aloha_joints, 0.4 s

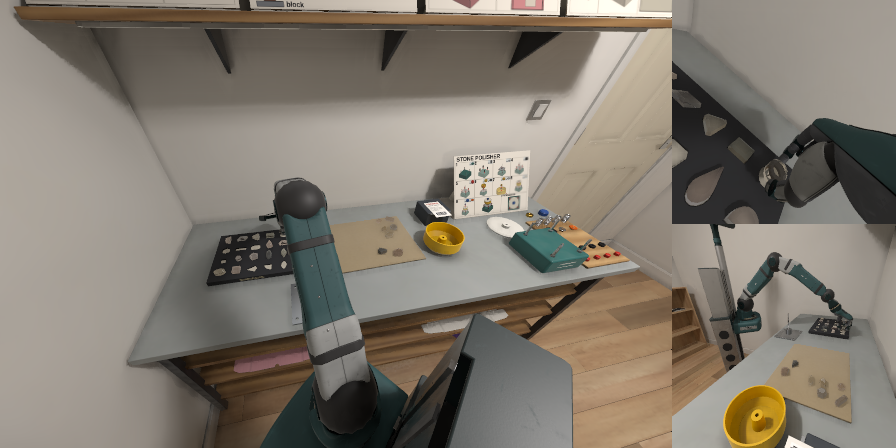R joints 31 39 88 16 8, 640 -328 811, 5 7 -100, 79 -61 0, 15, tips 15 26 124, 16 68 125, 7 44 64. Torso joints 480. Base. Head -51 39. Camera -6 106 1443, 49 -60 -63, -78 -63 0
[0.544, 0.688, 1.531, 0.272, 0.136, 0.16, 0.015, 0.026, 0.124, 0.016, 0.068, 0.125, 0.007, 0.044, 0.064, 0.480, 0.000, 0.000, 0.000, -0.891, 0.680]

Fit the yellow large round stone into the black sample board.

[0.543, 0.693, 1.541, 0.253, 0.150, 0.00, 0.016, 0.034, 0.122, 0.017, 0.060, 0.123, 0.007, 0.044, 0.063, 0.480, 0.000, 0.000, 0.000, -0.890, 0.681]
